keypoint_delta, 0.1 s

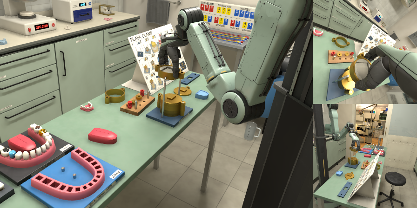R 82 424 1082, 9 99 4, -39 0 92, 86, tips 20 5 149, 31 110 150, 8 110 150, -14 52 67. Base. Camera 1489, 3 48 88, 100 -6 0

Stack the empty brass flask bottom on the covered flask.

R514544497496500515508500488t502535497i499482500m500482498r500499501 B500500500
